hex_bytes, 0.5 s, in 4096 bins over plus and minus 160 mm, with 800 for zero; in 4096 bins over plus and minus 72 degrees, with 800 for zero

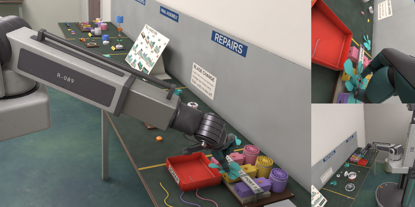R 265 600 820, 49 87 -5, 10 0 99, 5, tips 16 28 122, 16 63 122, 7 32 70, -8 29 65, -17 31 57. Base. Camera 712, 3 44 90, 100 -7 0

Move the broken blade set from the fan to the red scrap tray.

8927E392E7F980380AFFF7FF78E8277F48788258008008007FD8047F2800800800800800800
